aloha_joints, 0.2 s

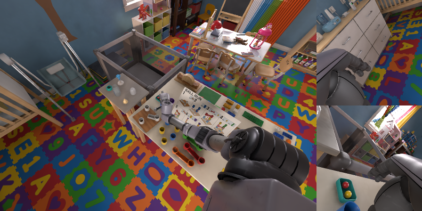R joints 6 20 60 -41 -38 74, 495 -558 103, 14 -32 -94, 67 -67 32, 96, tips 15 -12 123, 26 105 124, 5 106 125, -11 40 66, -27 37 59. L joints -31 7 122 -25 -62 57, 301 363 169, 8 0 -100, -71 -70 -6, 96, tips 15 12 123, 26 -105 124, 5 -106 125, -16 -106 122, -40 -102 103. Torso joints 659. Base. Head -56 58. Camera 199 -57 938, 30 -44 -84, -83 -56 0
[-0.547, 0.117, 2.126, -0.431, -1.085, 0.987, 1.00, 0.015, 0.012, 0.123, 0.026, -0.105, 0.124, 0.005, -0.106, 0.125, -0.016, -0.106, 0.122, -0.040, -0.102, 0.103, 0.104, 0.355, 1.053, -0.712, -0.665, 1.300, 1.00, 0.015, -0.012, 0.123, 0.026, 0.105, 0.124, 0.005, 0.106, 0.125, -0.011, 0.040, 0.066, -0.027, 0.037, 0.059, 0.659, 0.000, 0.000, 0.000, -0.972, 1.004]

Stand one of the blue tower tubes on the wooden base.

[-0.547, 0.120, 2.154, -0.423, -1.112, 0.976, 1.00, 0.015, 0.012, 0.123, 0.026, -0.105, 0.124, 0.005, -0.106, 0.125, -0.016, -0.106, 0.122, -0.040, -0.102, 0.103, 0.094, 0.361, 1.094, -0.681, -0.689, 1.268, 1.00, 0.015, -0.012, 0.123, 0.026, 0.105, 0.124, 0.005, 0.106, 0.125, -0.011, 0.040, 0.066, -0.027, 0.037, 0.060, 0.643, 0.000, 0.000, 0.000, -0.971, 1.004]
